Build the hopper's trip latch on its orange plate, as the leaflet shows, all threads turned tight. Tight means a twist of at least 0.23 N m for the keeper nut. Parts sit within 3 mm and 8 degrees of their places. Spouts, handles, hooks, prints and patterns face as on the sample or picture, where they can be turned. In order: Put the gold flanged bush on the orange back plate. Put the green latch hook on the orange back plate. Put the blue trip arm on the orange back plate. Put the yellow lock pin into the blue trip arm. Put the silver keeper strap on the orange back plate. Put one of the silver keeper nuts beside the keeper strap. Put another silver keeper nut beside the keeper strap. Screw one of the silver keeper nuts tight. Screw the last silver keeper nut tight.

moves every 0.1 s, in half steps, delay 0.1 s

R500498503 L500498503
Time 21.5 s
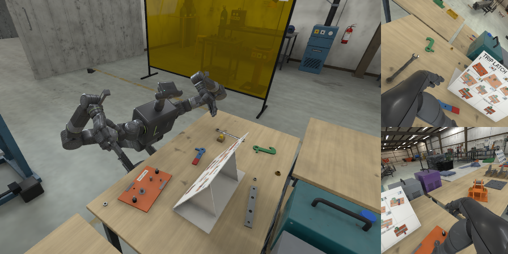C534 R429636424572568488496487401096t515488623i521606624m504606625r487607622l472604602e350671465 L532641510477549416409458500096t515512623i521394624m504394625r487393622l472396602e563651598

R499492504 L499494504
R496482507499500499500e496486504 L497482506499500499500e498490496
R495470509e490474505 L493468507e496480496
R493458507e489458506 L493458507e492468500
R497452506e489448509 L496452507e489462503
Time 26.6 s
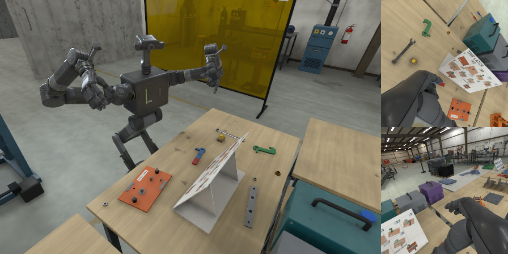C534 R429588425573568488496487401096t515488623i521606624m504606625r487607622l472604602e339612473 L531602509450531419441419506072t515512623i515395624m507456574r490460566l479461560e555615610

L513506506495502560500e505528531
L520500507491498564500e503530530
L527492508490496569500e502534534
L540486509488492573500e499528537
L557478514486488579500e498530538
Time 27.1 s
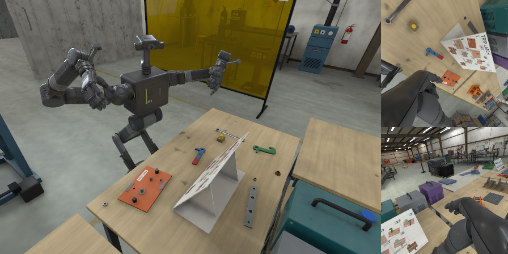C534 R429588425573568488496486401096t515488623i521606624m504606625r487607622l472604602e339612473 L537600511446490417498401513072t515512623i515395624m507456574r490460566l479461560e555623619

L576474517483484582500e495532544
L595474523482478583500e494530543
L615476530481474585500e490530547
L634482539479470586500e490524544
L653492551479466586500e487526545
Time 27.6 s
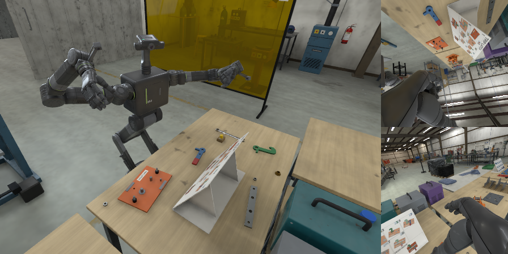C534 R429588425573568488496486401096t515488623i521606624m504606625r487607622l472604602e339612473 L566592518491447416563431536072t515512623i515395624m507456574r490460566l479461560e553630631

L671506567479460589500e486524546
L683522583477456589500e480518552
L687542603476454586500e480518549
L687558624476450586500e477516549
L676576642478448585500e474514550
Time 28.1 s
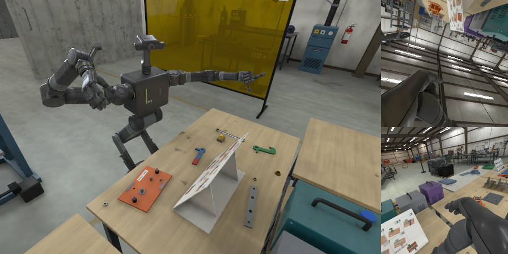C534 R429588425573568488496486401096t515488623i521606624m504606625r487607622l472604602e339612473 L618600544566455439568502573072t515512623i515395624m507456574r490460566l479461560e548635643

L663590657476448581500e474508547
L645600668476446578500e475504542
L627606670477444576500e478498537
L602602653480444573500e487492523
L574590612488450567500e496488507
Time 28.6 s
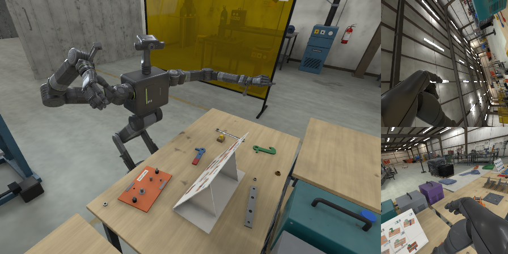C534 R429588425573568487496486401096t515488623i521606624m504606625r487607622l472604602e339612473 L656630590599511488506549587072t515512623i515395624m507456574r490460566l479461560e542636653

L549570568496460558500
R500500497501500501500 L530550535501468549500e508480485
R500500497 L514536520505474542500e512480484
R500500497 L502538518507478544500e512480484
L496534526504478544500e511478485
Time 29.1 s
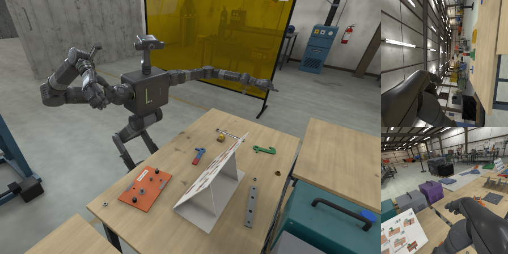C534 R429588425572568488496487401096t515488623i521606624m504606625r487607622l472604602e339612473 L663647604583554516458540581072t515512623i515395624m507456574r490460566l479461560e544630650

L487542529503480545500e508480488
L480550531501482547500e507478490
L475558531498482547500e507482490
L470554527497484543500e507488493
L469550523494488540500e505492494
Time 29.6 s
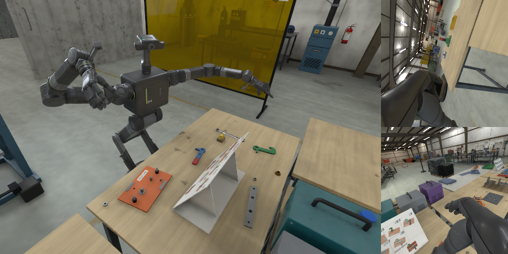C534 R429588425572568488496487401096t515488623i521606624m504606625r487607622l472604602e339612473 L656662613550583527433517572072t515512623i515395624m507456574r490460566l479461560e545626648

L470542519493490534500e505494494
L474532514495492530500e503494494
L477526511496494523500e504496496
L482520508497494519500e503498497
L485514505497496516500e503498497
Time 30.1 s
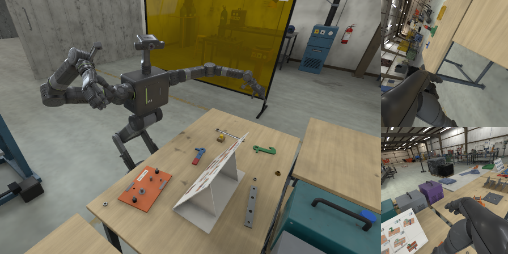C534 R429588425572568488496487401096t515488623i521606624m504606625r487607622l472604602e339612473 L648671617525594525425503566072t515512623i515395624m507456574r490460566l479461560e546625646

L490508502496498510500e503498500
L494502500499498504500
hold
hold
hold
